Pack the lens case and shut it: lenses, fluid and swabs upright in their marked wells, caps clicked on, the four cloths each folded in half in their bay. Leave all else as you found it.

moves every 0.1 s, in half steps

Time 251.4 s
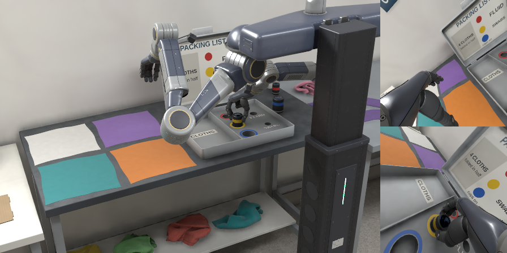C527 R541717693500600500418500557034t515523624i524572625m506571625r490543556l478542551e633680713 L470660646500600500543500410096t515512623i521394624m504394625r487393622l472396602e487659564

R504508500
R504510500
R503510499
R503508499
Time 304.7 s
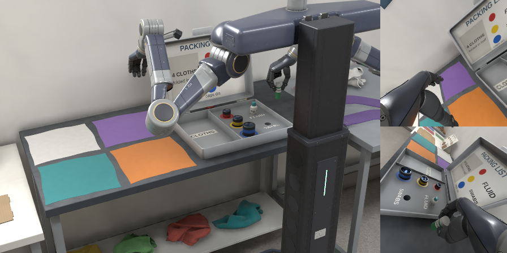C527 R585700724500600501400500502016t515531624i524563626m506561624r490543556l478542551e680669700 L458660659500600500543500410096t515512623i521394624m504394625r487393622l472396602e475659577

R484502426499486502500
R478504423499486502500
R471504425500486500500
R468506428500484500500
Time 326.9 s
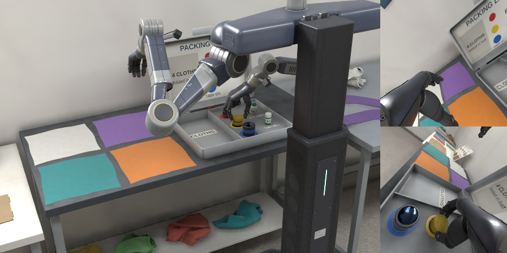C527 R541715693498600500401498490039t515520624i525574625m506574625r490543556l478542550e640684719 L458660659500600500543500410096t515512623i521394624m504394625r487393622l472396602e475659577

R503494499t502524494i498489498m500488497
Rt502522495m500489497
Ri499489498
R503498499
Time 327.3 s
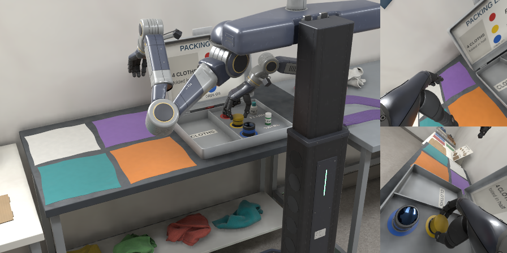C527 R541715693498600500401498490040t515520624i524574625m506574625r490543556l478542550e640684719 L458660659500600500543500410096t515512623i521394624m504394625r487393622l472396602e475659577

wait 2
R503502499
R503504499
hold
R503500499t501517497i499492499m500492498
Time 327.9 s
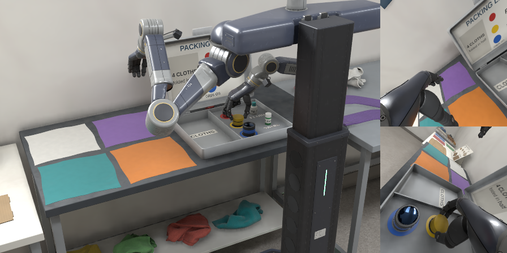C527 R541715693498600500401498490040t515519624i524574625m507574625r490543556l478542550e640684719 L458660659500600500543500410096t515512623i521394624m504394625r487393622l472396602e475659577

Rt500506499i500497499m500497499
Rt500499500i500501500m500501500
Rt500498500i500502500m500502500
Rt500497500i500503500m500503500
hold
Rt500495500i500504500m500504500r500500501
Rt500493500i499506500m500506500r500499502l500499501
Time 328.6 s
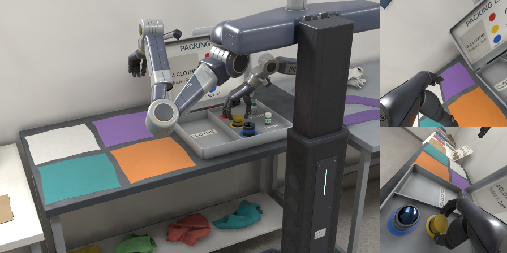C527 R541715693498600500401498490050t514514624i525579625m507579625r490543556l478542551e640684719 L458660659500600500543500410096t515512623i521394624m504394625r487393622l472396602e475659577

Rr500498506l500498505
Rt501497500r500499504l500498504
Rr500498507l501499506
hold
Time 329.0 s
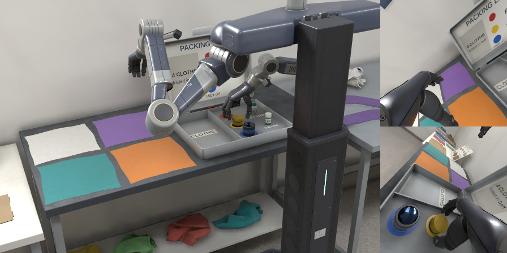C527 R541715693498600500401498490058t515510624i524583625m507583625r490541563l478539556e640684719 L458660659500600500543500410096t515512623i521394624m504394625r487393622l472396602e475659577

Rr500499504l501500504
Rr500500502
hold
hold
R503482499
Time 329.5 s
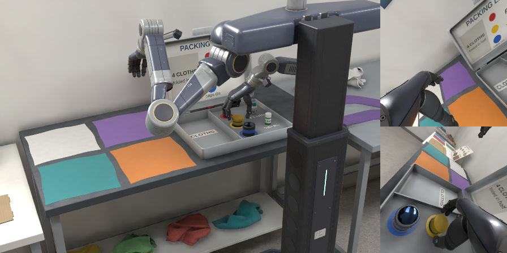C527 R541715693498600500401498490058t515510624i524583625m507583625r490540566l479539559e640684719 L458660659500600500543500410096t515512623i521394624m504394625r487393622l472396602e475659577

R503464499
R504460500
R509462504i500501500m500501500
R528468516502498501500
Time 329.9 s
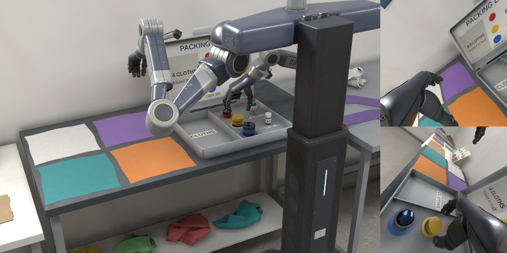C527 R542706694498600500401498490059t515510624i524584625m507584625r490540566l479539559e638682722 L458660659500600500543500410096t515512623i521394624m504394625r487393622l472396602e475659577

R547476528t500499500
R563482540502498501500
R575486549503498499500i500501500m500501500e588470481
R580488553503498499500t500499500e592466472
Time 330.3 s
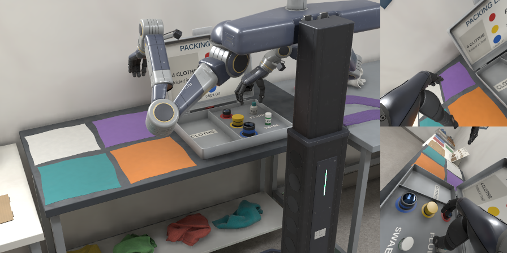C527 R557703704497600502401498488060t515509624i524584625m507584625r490540566l479539559e654677719 L458660659500600500543500410096t515512623i521394624m504394625r487393622l472396602e475659577

R579492555503498499500t500499500i500501500e588468461
R571496554503498499500i500501500
R562498554503498499500t500499500m500501500
R556498556504496502500
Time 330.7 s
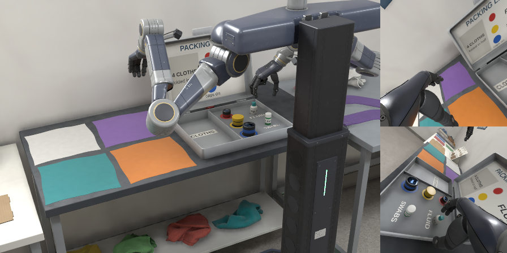C527 R571702717497600504401498486062t515508624i524585625m507585625r490540566l479539559e671671710 L458660659500600500543500410096t515512623i521394624m504394625r487393622l472396602e476659577

R555500560504496502500t500499500i500501500
R553502566504496500500
R550502571503496499500t500499500m500501500
R549502575503496499500
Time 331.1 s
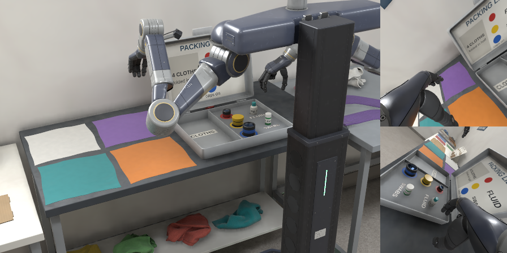C527 R583702732496600506401497483063t515508624i524586625m507586625r490540566l479539559e677668704 L458660659500600500543500410096t515512623i521394624m504394625r487393622l472396602e476659577

R543502577504496500500t500499500i500501500
R539502577504496500500e501486513
R533502577504496500500t500499500e497484523
R523502575504496500500e490486528
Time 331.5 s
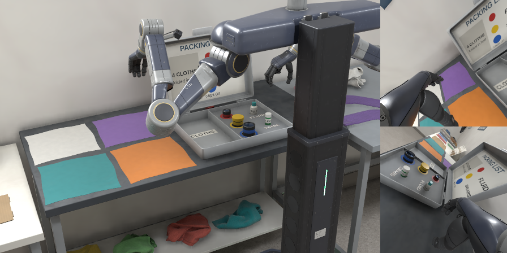C527 R590703750496600509402498480065t515507624i524587625m507586625r490540566l479539559e677666707 L458660659500600500543500410096t515512623i521394624m504394625r487393622l472396602e475659577

R513502571504496502500m500501500e482490532
R501504564504496502500e476490536
R492504560504496500500
R480506559504496500500
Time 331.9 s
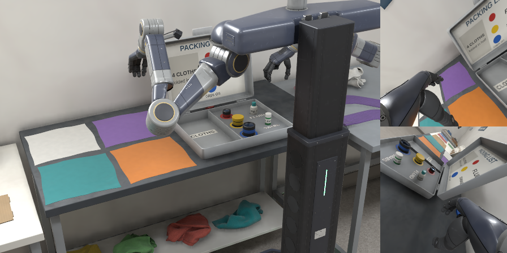C527 R590704765495599511403498477065t515507624i524587625m507587625r490540566l479539559e672663715 L458660659500600500543500410096t515512623i521394624m504394625r487393622l472396602e475659577

R470508561t500499500i500501500
R460512563
R455516566504498500500e444486550
R450518566e438484550
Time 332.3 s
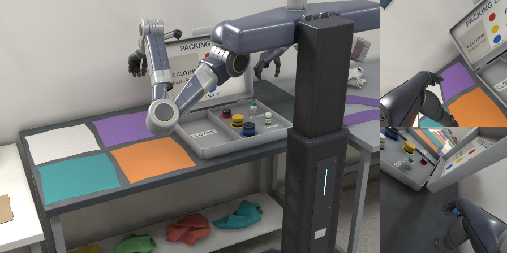C527 R580707780495599512403498475066t515506624i524587625m507587625r490540566l479539559e661661726 L458660659500600500543500410096t515512623i521394624m504394625r487393622l472396602e476659577

R449520565m499501500e428488548
R448522562502500501500e421490543
R447522558504498502500m500501500
R447524549504498500500
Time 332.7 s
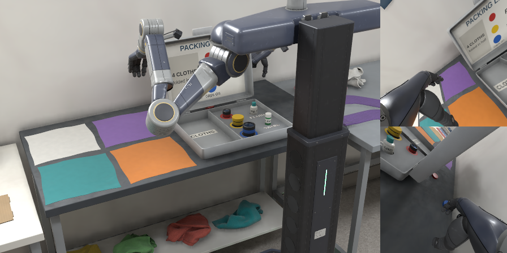C527 R568712793494599513403498474067t515506624i524587625m506588625r490540566l479539559e644659735 L458660659500600500543500410096t515512623i521394624m504394625r487393622l472396602e476659577

R448522541t500499500i500501500
R451520529
R453518515
R444516500504500502500
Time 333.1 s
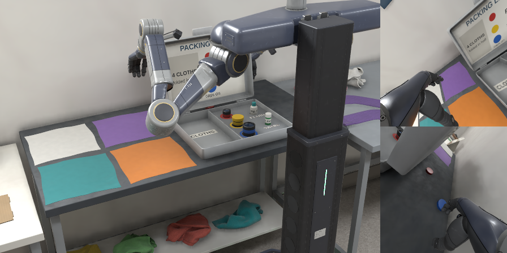C527 R556717799495599514403499474068t515505624i524588625m507588625r490540566l479539559e627657739 L458660659500600500543500410096t515512623i521394624m504394625r487393622l472396602e476659577

R430516490
R423518483
R423518481
R440520483
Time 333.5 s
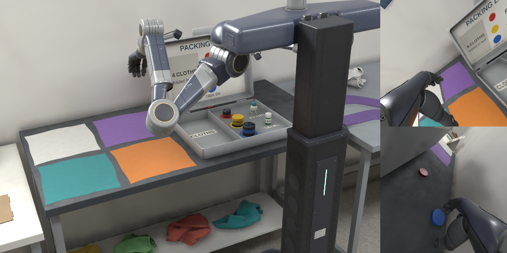C527 R539721796494599515404499474068t515505624i524588625m507588625r490540566l479539559e613658738 L458660659500600500543500410096t515512623i521394624m504394625r487393622l472396602e476659577

R456522490500500500500
R474522495
R488520497
R497510497
